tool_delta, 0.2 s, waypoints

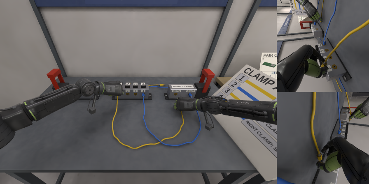R 253 514 531, 9 64 77, -100 7 5, 20, tips 15 23 124, 15 71 125, 7 43 74, -10 40 66, -22 39 59. L -119 429 556, 0 64 77, -100 0 -1, 3, tips 15 -34 124, 16 -60 125, 7 -45 63, -10 -43 56, -22 -42 50. Base. Head 0 37. Camera 532, 0 61 79, 100 0 0

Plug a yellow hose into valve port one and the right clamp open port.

R506500504500500500501t500500500i499500501m500500500r500501499l500500500 L500500499500500500497t501490497i501510496m500500500r500500500l501500501
